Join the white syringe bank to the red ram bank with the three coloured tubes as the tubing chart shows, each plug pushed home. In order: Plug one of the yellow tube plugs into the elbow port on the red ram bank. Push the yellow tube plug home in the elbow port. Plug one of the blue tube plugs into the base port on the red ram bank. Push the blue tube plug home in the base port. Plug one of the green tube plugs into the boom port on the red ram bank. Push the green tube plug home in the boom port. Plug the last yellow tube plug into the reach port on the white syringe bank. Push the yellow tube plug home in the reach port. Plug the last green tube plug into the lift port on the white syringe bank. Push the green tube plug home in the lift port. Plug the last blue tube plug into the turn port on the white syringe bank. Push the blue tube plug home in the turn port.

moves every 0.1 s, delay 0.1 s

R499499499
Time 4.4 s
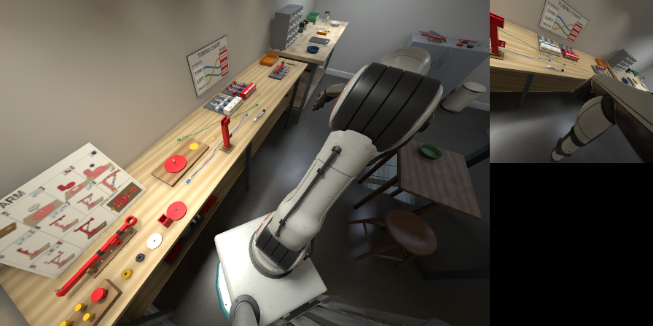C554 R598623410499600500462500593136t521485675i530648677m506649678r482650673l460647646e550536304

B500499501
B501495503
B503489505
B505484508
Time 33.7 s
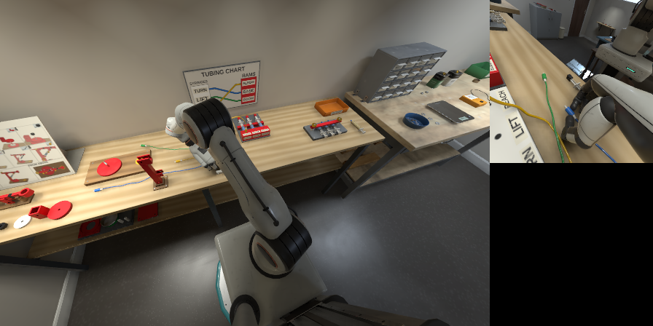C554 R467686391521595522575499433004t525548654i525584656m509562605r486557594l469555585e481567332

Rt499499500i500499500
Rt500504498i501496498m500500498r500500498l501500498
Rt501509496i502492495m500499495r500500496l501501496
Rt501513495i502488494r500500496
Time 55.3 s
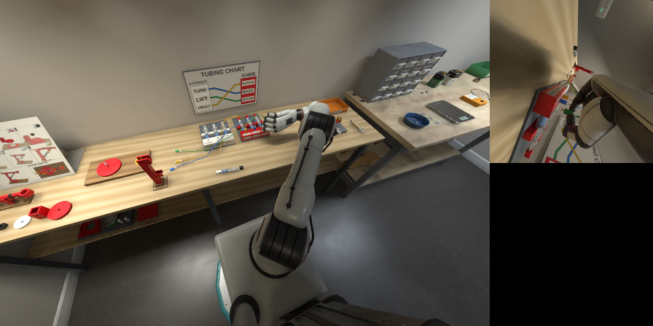C554 R530662448422530555442499419000t525552654i526580657m509564589r486561579l469559572e561592355

hold
hold
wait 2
R499503499
R498506500
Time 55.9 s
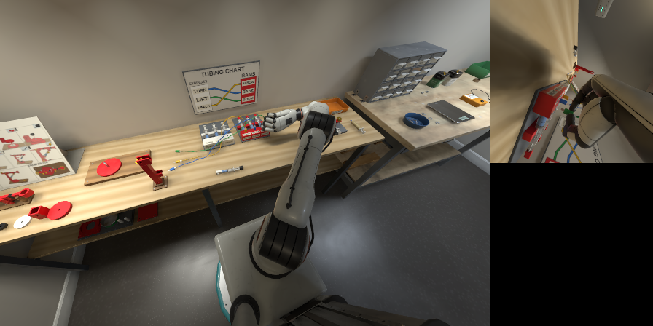C554 R529662448422530555442499419000t525552654i526580657m509564589r486561579l469559572e561591355

R498507500
R499505499
R500504498
R500503498
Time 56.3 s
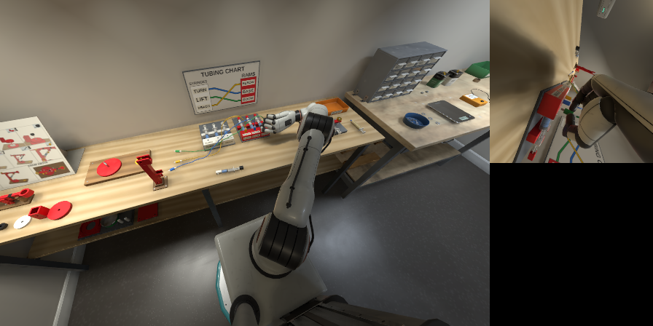C554 R529665448422530555442500419000t525552654i526580657m509564589r486561579l469559572e561594356

R500503499
R499503499
R499503498t501507498i501492496l501500501
Rt502509497i502491495
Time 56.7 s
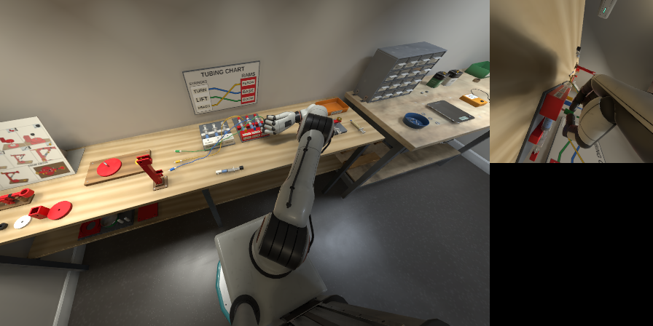C554 R529666449422530555442499419000t525552654i526580657m509564589r486561579l469559572e561595356

Rt502510496i502490494
Rt502511495i502488493
R499500499t503513494i503487493
R499496499
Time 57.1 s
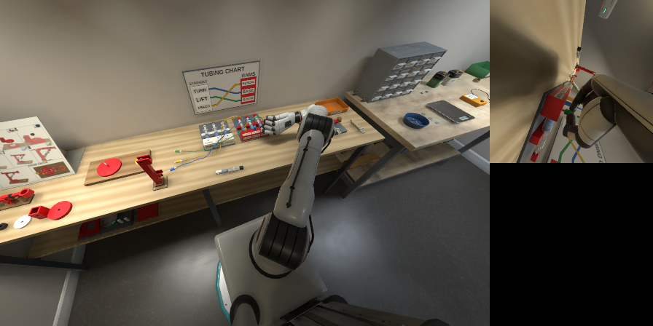C554 R529666448422530555442500419000t524552654i526579656m509564589r486561579l469559572e561595356

R499493499
R497495500t502511495i501489494
R496498500t501507497i500493496
R497502499t501505498i500494497
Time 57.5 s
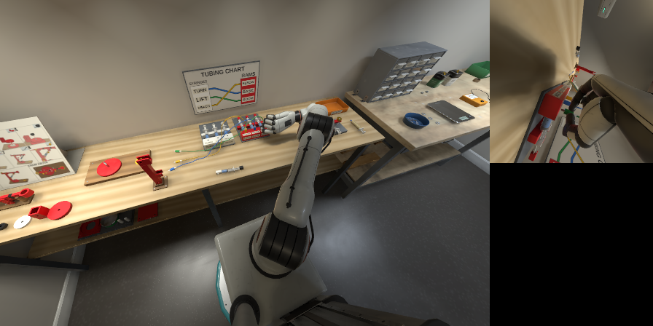C554 R528665449422530555442500419000t525552654i527579656m509564589r486561579l469559572e561594356

R499503498
R500503498
R500503499t502507497
R499503499t502508497i501492496
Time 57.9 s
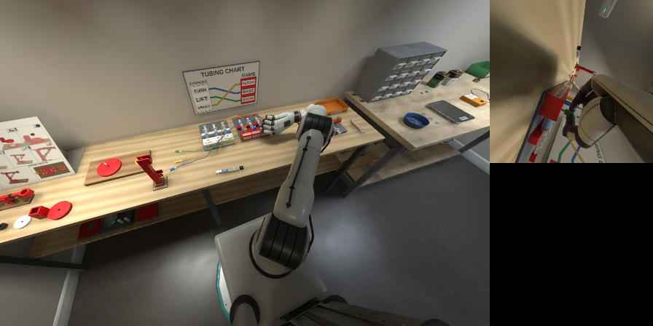C554 R528666449422530555442499419000t525552654i526579656m509564589r486561579l469559572e561594356

Rt502509496i501491495
Rt503511495i502490494
Rt503512495i502488494
Rt503513494i502487493
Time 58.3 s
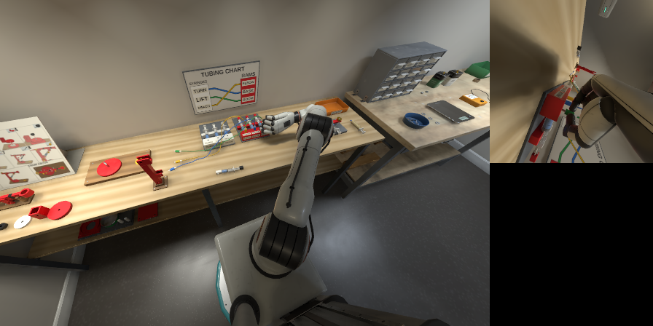C554 R528666449422530556442499419000t525552654i526579656m509564589r486561579l469559572e561594356

R500498499
R500496498
R503496498
R507498497t502510495i502491495
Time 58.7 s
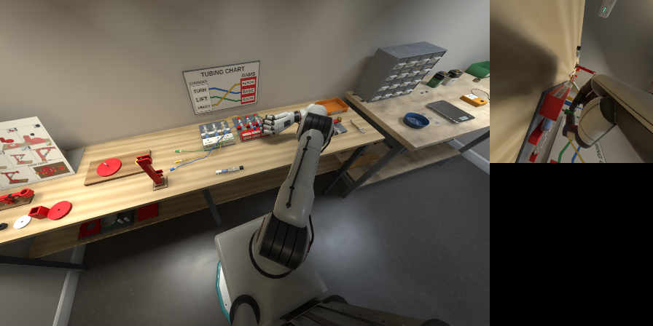C554 R528666449422530555442500419000t525552654i526579656m509564589r486561579l469559572e561594356

R506501497t501506497i501495497
R501503498
R499503499
R499503499
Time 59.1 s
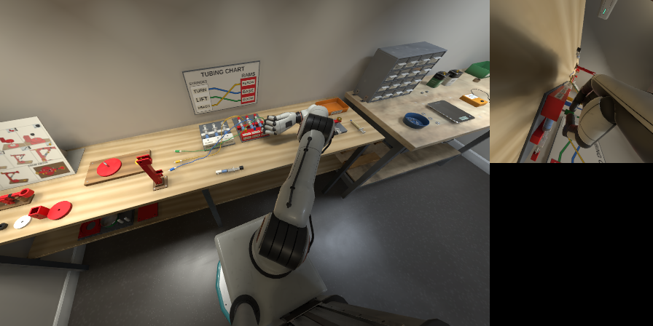C554 R530666448422530555442499419000t525552654i526580656m509564589r486561579l469559572e562595356

Rt501507497i501493496
Rt502508497i502491496
Rt502510496i502490495
Rt502511495i502489494
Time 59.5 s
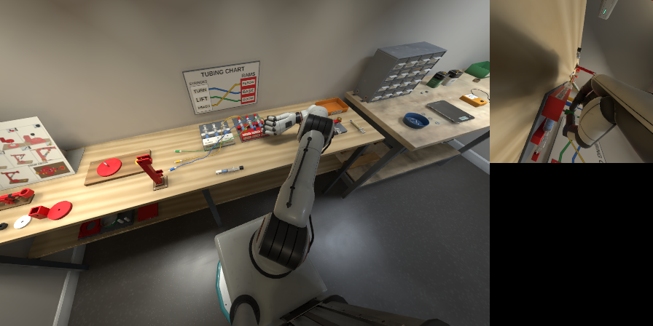C554 R530667448422530556442499419000t525552654i526580657m509564589r486561579l469559572e562595356

Rt502513494i502486493
R499502499
R498504499
R498505498
